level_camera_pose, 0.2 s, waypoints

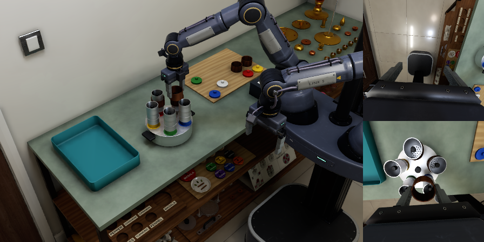R -41 978 1301, 0 100 1, 73 -1 68, 58. L 247 882 906, 0 100 0, -66 0 75, 110. Base. Camera 2011, -1 66 75, 100 2 0
R490744575500600501573499568058 L562720477500600500434500575110 B500500500

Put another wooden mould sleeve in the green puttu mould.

R485744564500600500572500569048 L562721477500600500434500575110
